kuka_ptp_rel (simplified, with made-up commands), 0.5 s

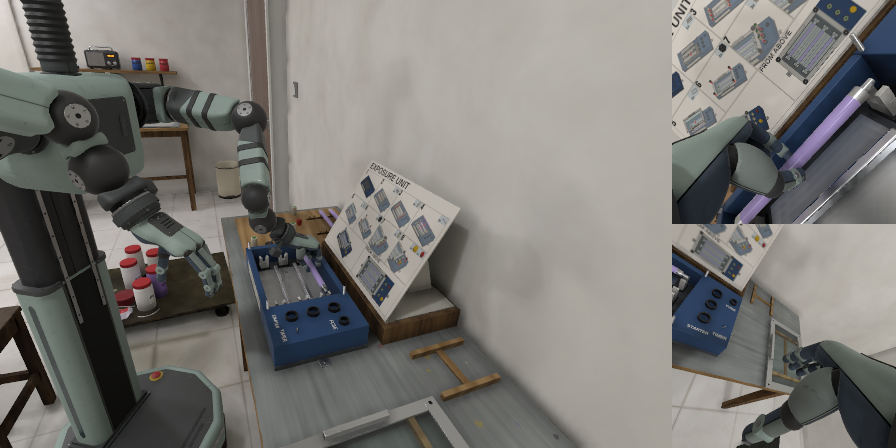R joints 139 56 37 135 52 23 -23, 443 -251 1058, 0 0 -100, 100 1 0, 81, tips 13 -8 104, 18 87 105, 3 87 105, -11 87 102. L joints 90 2 42 82 63 39 29, 555 141 862, 17 9 -98, -84 -50 -20, 5, tips 13 -26 104, 13 -49 105, 5 -38 53, -8 -36 47. Torso joints 836. Base. Camera 741 -670 1376, -14 90 -42, 98 17 4

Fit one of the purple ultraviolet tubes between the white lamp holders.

L: PTP_REL {A1 -2.56, A2 -0.99, A3 -1.26, A4 -3.22, A5 -2.23, A6 0.32, A7 -1.17}
L: GRIP(0.0)
